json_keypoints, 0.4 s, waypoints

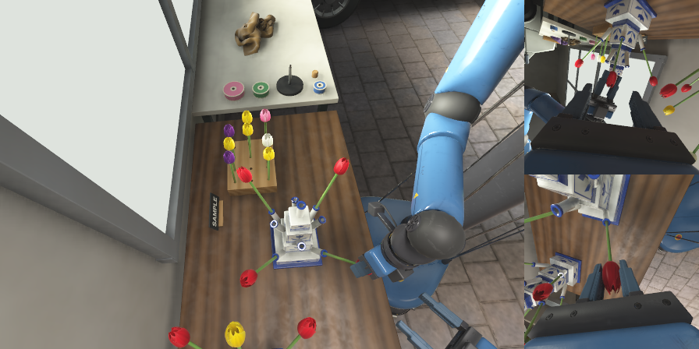R 453 87 982, 25 -3 -97, -96 -14 -24, 30. L 406 204 994, 35 -92 -15, 93 36 -4, 67. Base. Camera 665 121 1618, -11 -48 -87, -94 33 -7
{"right": {"points": [423.7, 91.0, 1098.7, 477.0, 90.8, 988.3, 429.3, 84.0, 976.5]}, "left": {"points": [364.1, 314.6, 1012.1, 447.0, 219.5, 992.4, 365.4, 188.0, 995.7]}, "base": [0.0, 0.0, 0.000]}

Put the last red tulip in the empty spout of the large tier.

{"right": {"points": [423.7, 90.8, 1098.2, 488.5, 92.1, 990.7, 417.8, 82.0, 973.1]}, "left": {"points": [363.6, 314.0, 1011.5, 446.9, 219.2, 992.2, 365.5, 187.4, 995.2]}, "base": [0.5, 0.7, 0.000]}
